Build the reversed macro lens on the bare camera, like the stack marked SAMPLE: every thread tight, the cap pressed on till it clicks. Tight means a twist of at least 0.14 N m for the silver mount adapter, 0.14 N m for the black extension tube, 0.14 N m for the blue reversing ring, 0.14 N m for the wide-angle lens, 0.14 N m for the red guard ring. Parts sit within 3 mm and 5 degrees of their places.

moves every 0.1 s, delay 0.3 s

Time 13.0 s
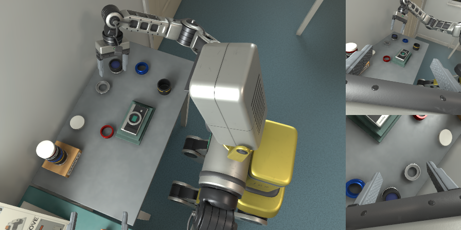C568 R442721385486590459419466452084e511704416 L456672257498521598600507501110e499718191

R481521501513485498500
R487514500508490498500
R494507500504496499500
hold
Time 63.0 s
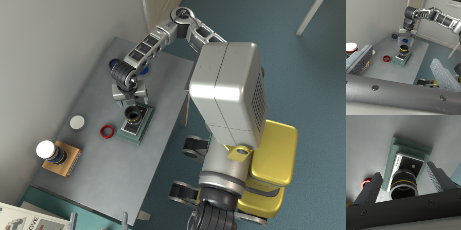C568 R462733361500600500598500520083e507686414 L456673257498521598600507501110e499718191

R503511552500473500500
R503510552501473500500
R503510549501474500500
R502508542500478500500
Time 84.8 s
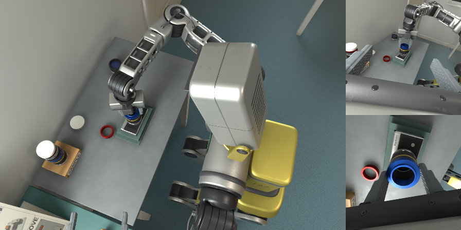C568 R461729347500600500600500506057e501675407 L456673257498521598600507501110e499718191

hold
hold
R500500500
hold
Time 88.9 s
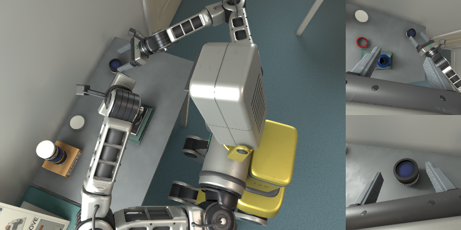C568 R442737410416554494493500600081e555691435 L455671342466575556546461580081e455665251

hold
R499501500
R496506500
R492512500
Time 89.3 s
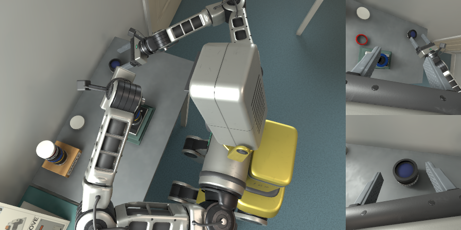C568 R442737410416554494492500600081e555691435 L455671344465577554541461582081e456663254

R487519499
R485522499e482507498
R487520499e484505498
R490515500
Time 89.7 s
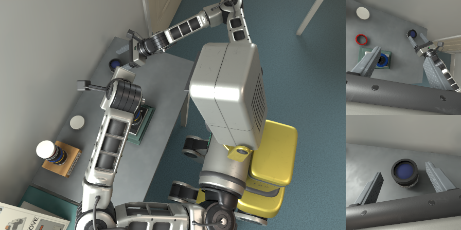C568 R440740410416554494493500600081e553692435 L455671344465577554541461582081e456663254

R493510500
R496506500
hold
hold
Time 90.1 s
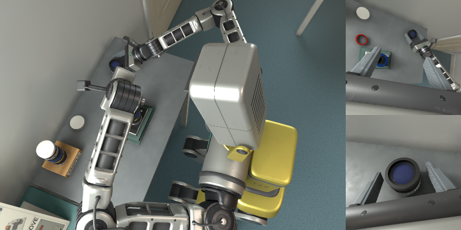C568 R434748410416554494492500600081e546695433 L455671344465577554541461582081e456663254

R500500500500501500460
R500500500500501500460
R500500500500500500460
R500500500500500500490
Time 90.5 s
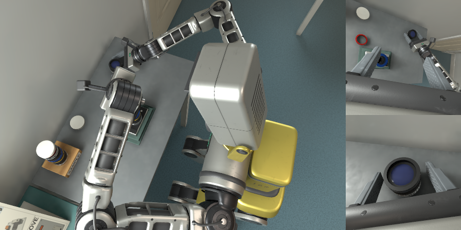C568 R433749409416554494492500600081e545696433 L455671344465577554541461582081e456663254

R500500500500500500490
R500500500500500500490
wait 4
R501490496491500500500
R501481491482500500500
R501478489481499500500e502480502
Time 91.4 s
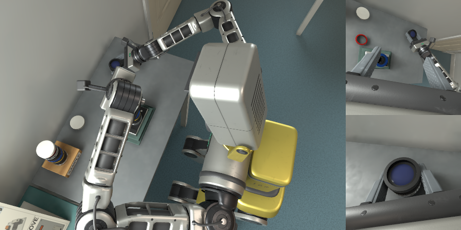C568 R433750409416554494493500600055e545697433 L455671344465577554541461582081e456663254

R502482489483499499500e499479501
R502483490484500499500
R501485490484500499500 L500500500
R501485490484500498500
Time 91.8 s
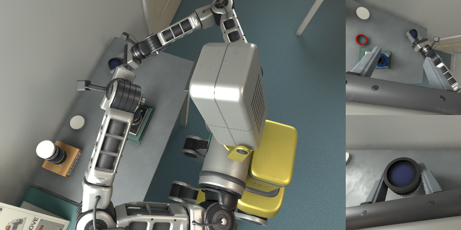C568 R434744406416552483493520598055e546692434 L455671344465577554541461582081e456663254

R502479485479499496500e507512501 Le501500500
R504474479473498494500e509515501
R505469475469497492500e504511500
R505465472466497489500
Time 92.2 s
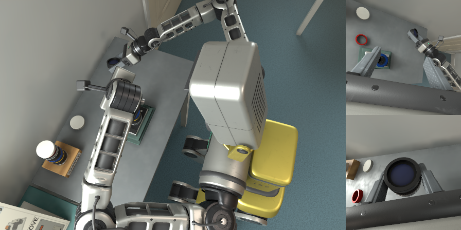C568 R434737402418548471494543590055e546687434 L455671344465577554541461582081e456663254

R506464470464496486500
R507464468464494484500
R507464468465493482500
R508464467467491480500
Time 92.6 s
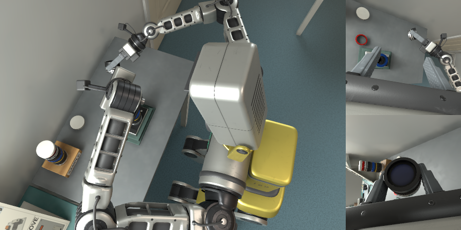C568 R437724392425540447499579561055e548691434 L455671344465577554541461582081e456663254

R508464467469490478500
R508466467470489476500
R509467467472487475500
R509468466474485474500
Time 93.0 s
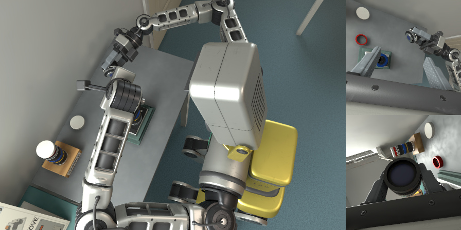C568 R440708377441524423521597514055e543692433 L455671344465577554541461582081e456663254

R509471466478485474500
R509477470482486476500
R508484475486488481500e482496493
R505492481491491486500
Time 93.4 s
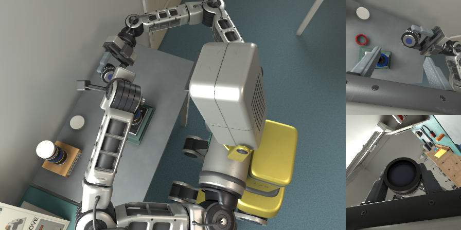C568 R444695365461508408553584485055e534691431 L455671344465577554541461582081e456663254

R503496488494494491500
R502498495
R500500499
hold
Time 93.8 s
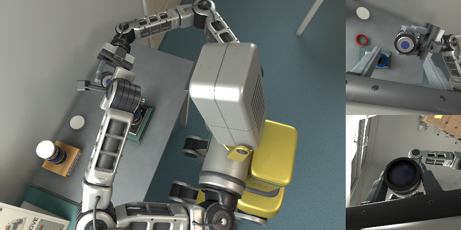C568 R447686352481494402580556481055e526690427 L455671344465577554541461582081e456663254

hold
L497506505
L494514510
L491521514
L490523516
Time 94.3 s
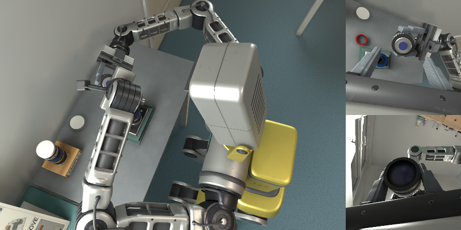C568 R448685350484491402584551482055e525690427 L455671344465577554541461582081e456663254

L491522515
R500499500 L493517512
L495511508
L497506505
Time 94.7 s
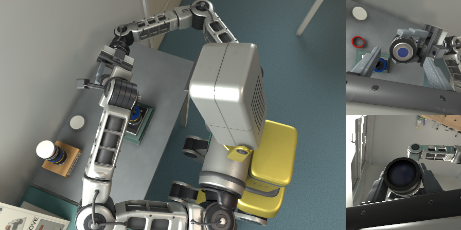C568 R448685350484492402584551482055e525690427 L452679350466577554541461582081e455667257

hold
L499501500
L500500500500500500460
L500500500500500500460
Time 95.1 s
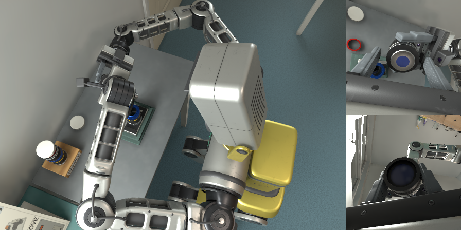C568 R448685350484492402584551482055e525690427 L449684353465577554541461582081e454670259

L500500500500500500460
L500500500500500500490
L500500500500500500490
L500500500500500500490
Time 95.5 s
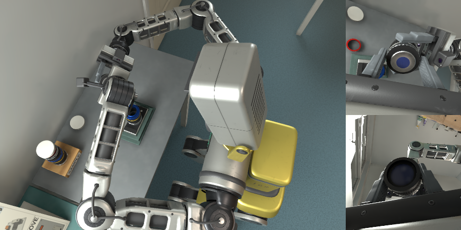C568 R448685350484492402584551482055e525690427 L449685354465577554541461582060e454670259

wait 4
R500500500500500500526
hold
hold
hold
R501501503503502504500
R501503510507505511500
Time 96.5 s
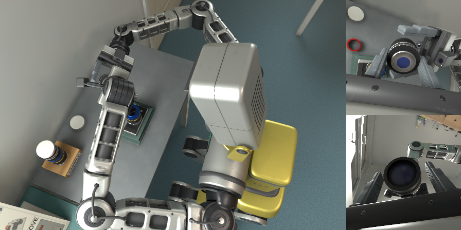C568 R448685350484491402584551482081e525690427 L449685354466577554541461582055e454670259

R502504518512508519500 L501499500
R502507524517510525500
R502510527521510529500
R503512528523509530500
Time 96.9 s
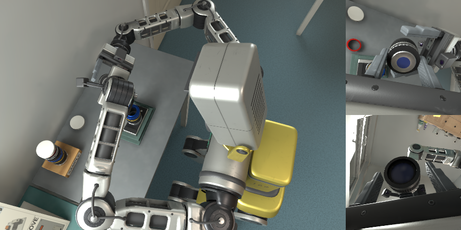C568 R448686352481495402579559482081e527690428 L449685354466577554541461582055e454670259

R504513528524508529500
R504516527526506528500
R504518525528504527500 L501502500500497497500
R505520524529503526500 L504507499499491492500
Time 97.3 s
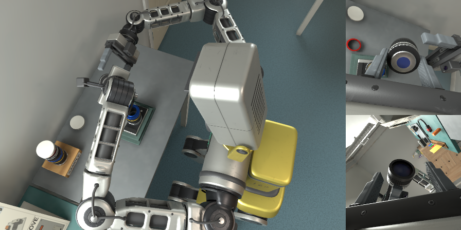C568 R449690363465512407545589495081e538689432 L449685354466577554541461582055e454670259

R505522523530502524500 L507513499498484485500
R505523521530500522500 L510518499497477480500
R506524520532498521500 L511521498495473478500
R507525519533497520500 L512520498494472479500
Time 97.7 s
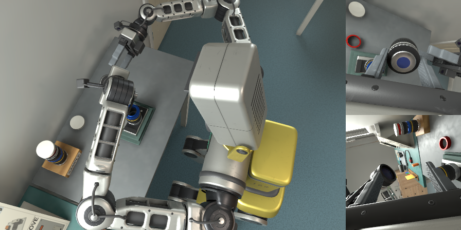C568 R451698375449530419505594533081e549688434 L450686353467579551534459585055e454670260

R507525519534496518500 L512520498494471481500
R507525520534495516500 L512520498493469482500
R508521520532494514500 L512520498491469483500
R508516519529494511500 L513520498490469485500e505499516
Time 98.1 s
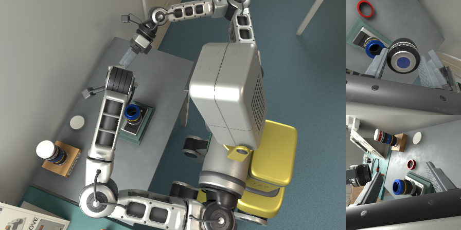C568 R453708384438546437475565572081e558688435 L455695353477591535486462591055e455671268

R506510516523496507500 L512519498490470488500e506494513
R504505512516497504500 L510515498491474491500e507489511
R502502508509498502500 L507511499493480493500e506490508
R501500503504499501500 L505507499495486495500e504493505
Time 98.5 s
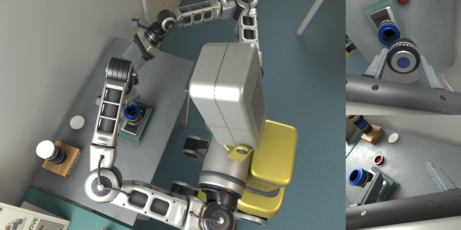C568 R456717392431557455460522589081e564688435 L459703352489598517443480579055e457672276

L503504499497491497500e503494504
R500500500 L501501500
hold
hold
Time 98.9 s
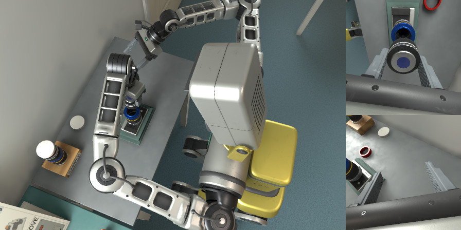C568 R457719396429561465455500589081e566688434 L463710351499600501415499553055e459668280

hold
hold
L498502496
L496505492
L494509491
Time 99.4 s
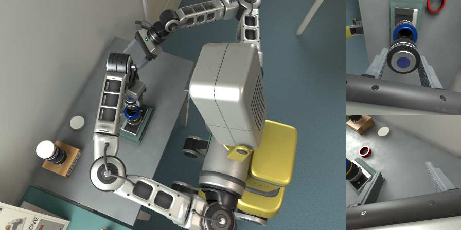C568 R458719396429561465455500589081e566688434 L464710351500600500414500550055e459668280

L495511491
L497512494
L499511497
L499509499
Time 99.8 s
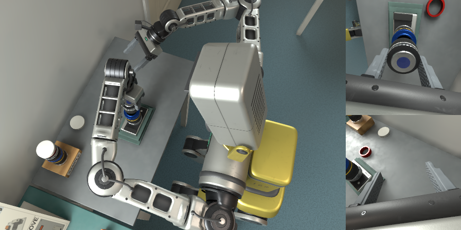C568 R457719396429561465455500589081e566688434 L462712349500600500414500550055e458669277

L500507500
L500505501
L500504500500501500500
L500502500500507501500
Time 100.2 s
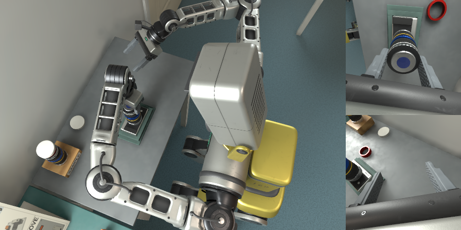C568 R457719396429561465455500590081e566688434 L461718347500600500414500550055e457671275

L500502500500516501500
L500502500500532500500
L500502500500547500500
L500502500500553501500
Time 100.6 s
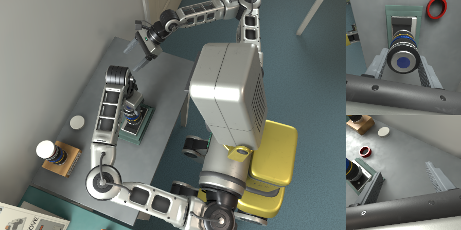C568 R458719396429561465455500590081e566688434 L461719347500600500416500554055e456672275

L500502500500555501500
L500502500500555500500
L500502500500555500500
L500502500500555501500
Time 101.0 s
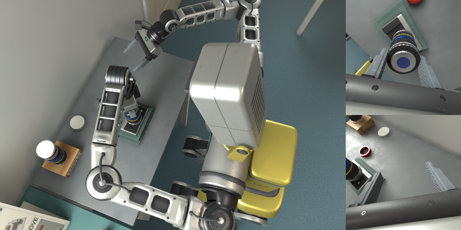C568 R458719396429561465455500590081e566688434 L461719347500600500473500596055e456674276

L500502501500555501500
L499502501500555500500
L500502501501555500500
L500502501501555500500
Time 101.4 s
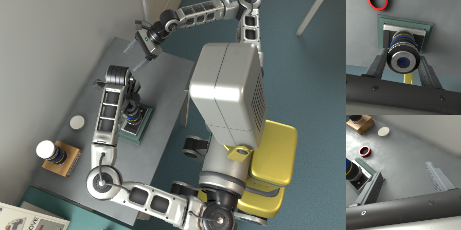C568 R458719396429561465455500590081e566688434 L461719347500600500553500585055e456676276

L500502501501556500500
L500502501501556500500
L500502501501555500500
L500502501501555500500
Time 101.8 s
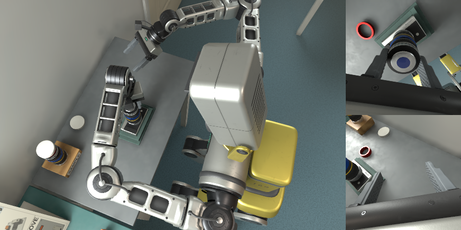C568 R458719396429561465455500590081e566688434 L461719347500600499598500518055e456677276

L500502501500555500500e500498499
L500502501500555500500e500495497
L500502501500555499500
L500502501500555499500
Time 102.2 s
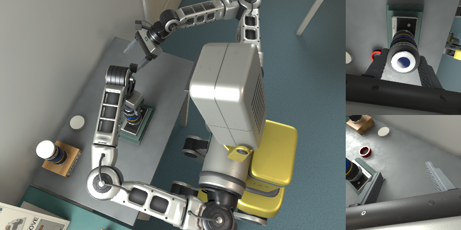C568 R458719396429561465455500590081e566688434 L461719347499600500579500439055e456678277

L501502501500551500500
L501502500500532500500
L501502500500512499500
hold
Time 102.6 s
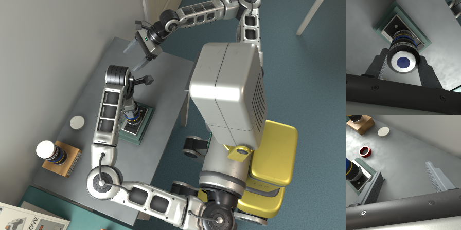C568 R458719396429561465455500590081e566688434 L461719347500600500519500402055e456677276

hold
L500500500500500500500
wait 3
L500500500500500500514
L500500500500500500510
L500500500500499500500
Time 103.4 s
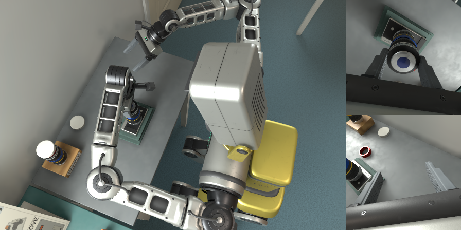C568 R458719396429561465455500590081e566688434 L461719347499600500491500400055e456678276

L500501500500482500500
L501502500500461499500
L501501500500451500500
L500500500500448500500
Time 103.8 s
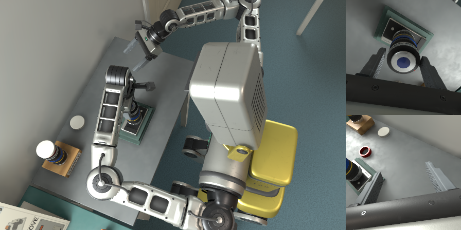C568 R458719396429561465455500590081e566688434 L461719347499600500491500400065e456678276

L500500500500447500500
L499500500500448500500
L500500500501448500500
L500500500500448500500
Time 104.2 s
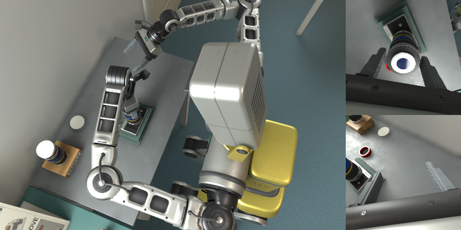C568 R458719396429561465455500590081e566688434 L461719347500600500556500417065e456677276

L500500500500448500500
L500500501500448500500
L500499500500447500500
L500499500500447500500
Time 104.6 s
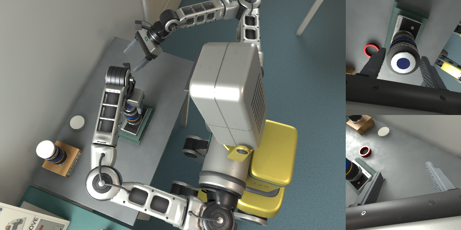C568 R457719396429561465455500590081e566688434 L461719347500600500596500472065e456676276

L500500500500448500500
L500500500500448500500
L500500500500448500500
L500500500500448500500
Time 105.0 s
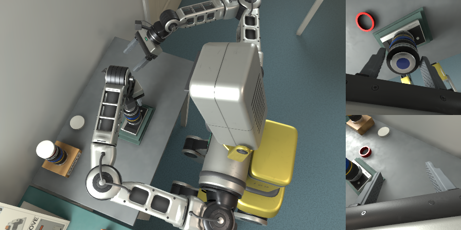C568 R457719396429561465455500590081e566688434 L461719347500600500587500550065e456674276

L500500500500448500500
L500499500500448500500
L500499500500448500500
L500500500500448500500
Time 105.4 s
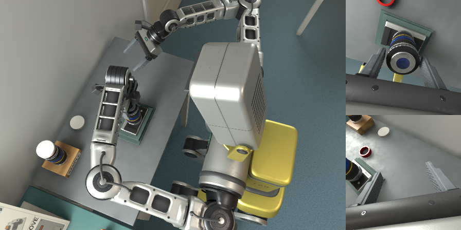C568 R457719396429561465455500590081e566688434 L461719347500600500515500599065e457671275

L500500500500448500500
L500500500500449500500
L500500500500465500500
hold
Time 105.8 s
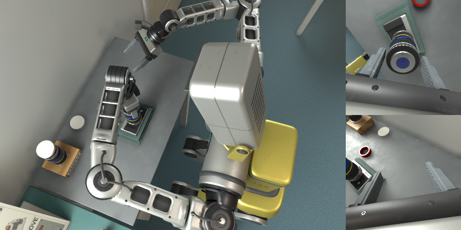C568 R457719396429561465455500590081e566688434 L461719347500600500448500585065e457669275

L500500500500498500500
L500500500500500500460
L500500500500500500460
L500500500500500500460
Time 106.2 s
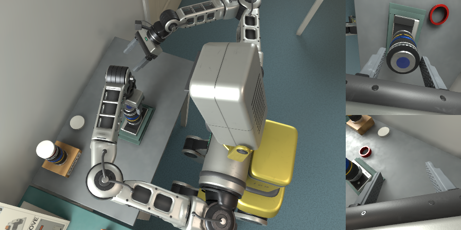C568 R458719396429561465455500590081e566688434 L461719347500600500408500540065e458667275

L500500500500500500490
L500500500500502500490
L500500500500518500490
L500500500500539500500
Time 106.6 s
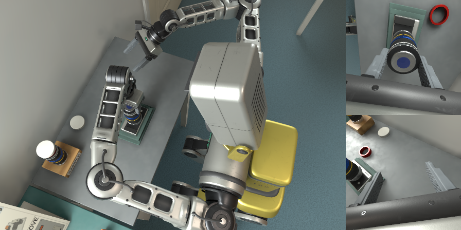C568 R458719396429561465455500590081e566688434 L461719347500600500408500540055e458667275

L500500500500550500500
L500500500500553500500
L500500500500553500500
L500500500500553500500
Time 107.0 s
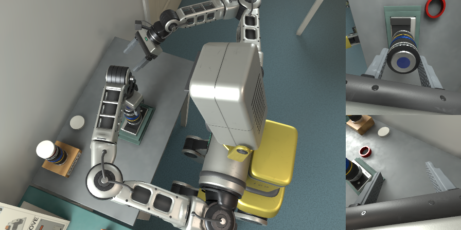C568 R458719396429561465455500590081e566688434 L461719347500600500424500565055e457668275

L500500500500553500500
L500500500500552500500
L500500500500552500500
L500500500500553500500
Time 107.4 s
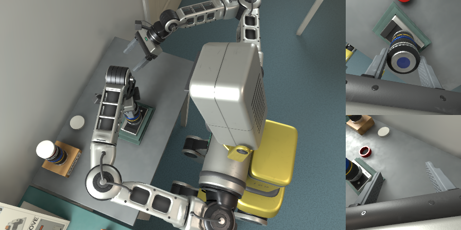C568 R458719396429561465455500590081e566688434 L461719347500600500494500600055e457671275

L500501500500553501500
L500501500500553501500
L499501501500553500500
L500501501500553500500
